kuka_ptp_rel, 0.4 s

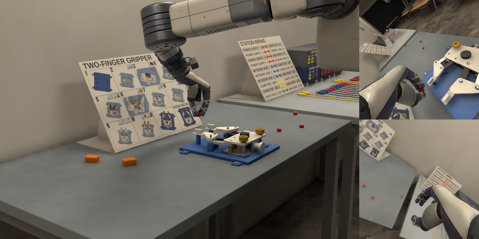R joints 65 124 -63 125 102 -49 5, 340 -500 1130, 0 0 -100, 100 0 0, 33, tips 15 23 124, 24 71 125, 7 70 125, -10 40 66, -21 39 60. L joints 77 28 -97 76 115 -54 -65, 553 46 900, 1 1 -100, 16 99 1, 8, tips 15 -34 125, 24 -56 126, 6 -59 126, -10 -41 62, -22 -39 57. Torso joints 757. Base. Camera -419 1133 1233, 68 -70 -24, -72 -69 -2

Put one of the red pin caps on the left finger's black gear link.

R: PTP_REL {A1 -0.08, A2 -0.16, A3 -0.28, A4 -0.11, A5 -0.17, A6 0.24, A7 -0.02}
L: PTP_REL {A1 0.02, A2 10.82, A3 -3.81, A4 18.49, A5 -6.44, A6 6.54, A7 7.64}
L: GRIP(0.0)
SET_torso({t1 1.3})
